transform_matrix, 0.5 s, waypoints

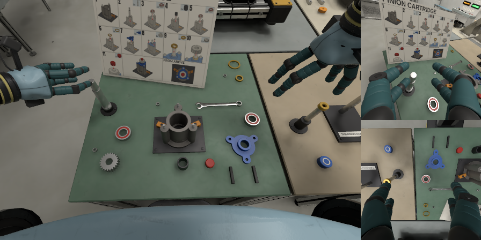R 372 -289 243, 0 0 -100, 0 100 0, 112, tips 19 -66 131, 19 66 131, -19 66 131, -19 -66 131. L 452 257 205, 69 -53 -48, -48 -84 24, 44, tips 18 30 131, 19 -30 131, -19 -30 132, -19 30 131. Base. Camera 118 -2 542, 50 -1 -87, -3 -100 0
right matrix: -1.000 -0.004 0.000 0.372 -0.004 1.000 -0.005 -0.289 0.000 -0.005 -1.000 0.243; gripper: 0.112; thumb: 0.019 -0.066 0.131; index: 0.019 0.066 0.131; middle: -0.019 0.066 0.131; ring: -0.019 -0.066 0.131
left matrix: 0.534 -0.485 0.693 0.452 -0.072 -0.842 -0.534 0.257 0.842 0.236 -0.484 0.205; gripper: 0.044; thumb: 0.018 0.030 0.131; index: 0.019 -0.030 0.131; middle: -0.019 -0.030 0.132; ring: -0.019 0.030 0.131
base: 0.000 0.000 0.000

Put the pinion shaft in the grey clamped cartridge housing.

right matrix: -1.000 -0.004 0.000 0.372 -0.004 1.000 -0.004 -0.289 0.000 -0.004 -1.000 0.243
left matrix: 0.893 -0.361 0.269 0.456 -0.270 -0.907 -0.322 0.256 0.361 0.215 -0.908 0.194
